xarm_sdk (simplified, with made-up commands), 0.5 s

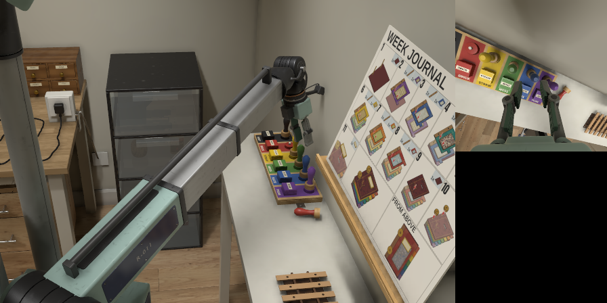R 464 800 1003, 26 2 -96, 67 -72 17, 34. Base. Camera 402 -551 1788, -10 84 -53, 99 14 3
arm.set_servo_cartesian([464.4, 800.1, 1003.4, 170.1, -11.7, 44.9])
arm.set_gripper_position(301)
base.move(0.0, 0.0, 0.0)

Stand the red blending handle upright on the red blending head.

arm.set_servo_cartesian([467.0, 741.7, 991.1, 154.5, -2.4, 84.7])
base.move(-0.2, -0.1, 0.0)
